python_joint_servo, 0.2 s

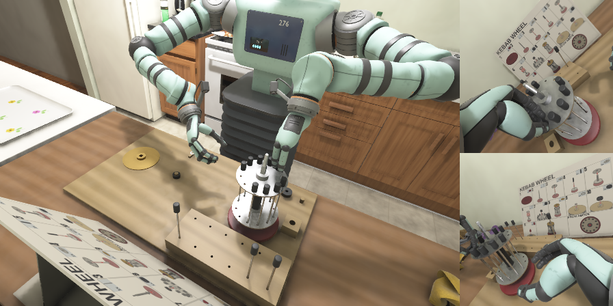R joints 56 42 -67 103 -146 30 -79, 474 43 144, -15 88 -45, 98 8 -18, 40, tips 13 13 105, 18 66 105, 3 66 105. L joints 67 66 -62 119 80 -93 103, 484 204 188, -3 -2 -100, -100 -9 3, 7, tips 12 -28 105, 18 -47 105, 3 -49 105. Torso joints 341. Base. Camera 914 287 541, -71 -34 -62, -48 87 7
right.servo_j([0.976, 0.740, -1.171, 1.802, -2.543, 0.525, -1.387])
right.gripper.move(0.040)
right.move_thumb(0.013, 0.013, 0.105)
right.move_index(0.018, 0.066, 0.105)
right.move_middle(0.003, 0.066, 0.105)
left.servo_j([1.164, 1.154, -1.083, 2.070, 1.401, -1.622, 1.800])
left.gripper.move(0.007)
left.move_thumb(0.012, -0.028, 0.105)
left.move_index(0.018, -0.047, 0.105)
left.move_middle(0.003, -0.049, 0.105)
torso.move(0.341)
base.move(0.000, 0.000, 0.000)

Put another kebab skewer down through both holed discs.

left.servo_j([1.163, 1.154, -1.084, 2.071, 1.398, -1.621, 1.800])
left.gripper.move(0.003)
left.move_thumb(0.013, -0.031, 0.104)
left.move_index(0.017, -0.046, 0.106)
left.move_middle(0.003, -0.048, 0.105)
